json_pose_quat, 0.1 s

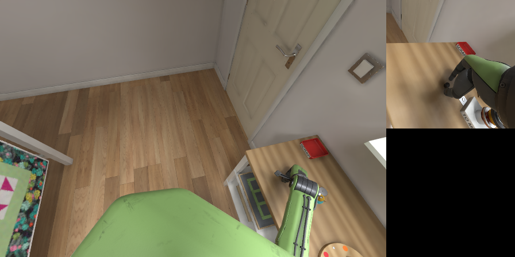R 494 -256 24, 0 0 -100, 97 -26 0, 14, tips 15 26 125, 15 68 126, 7 44 71, -10 40 64. Base. Camera 109 34 789, 44 26 -86, 51 -86 0
{"arm": {"position": [0.494, -0.256, 0.024], "rotation": [0.000, 0.793, 0.609, 0.000], "gripper": 0.014, "thumb": [0.015, 0.026, 0.125], "index": [0.015, 0.068, 0.126], "middle": [0.007, 0.044, 0.071], "ring": [-0.010, 0.040, 0.064]}, "base": [0.000, 0.000, 0.000]}

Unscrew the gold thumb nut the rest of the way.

{"arm": {"position": [0.485, -0.259, 0.058], "rotation": [0.000, 0.801, 0.598, 0.000], "gripper": 0.027, "thumb": [0.015, 0.017, 0.125], "index": [0.015, 0.076, 0.126], "middle": [0.007, 0.044, 0.073], "ring": [-0.010, 0.040, 0.066]}, "base": [0.000, 0.000, -0.001]}
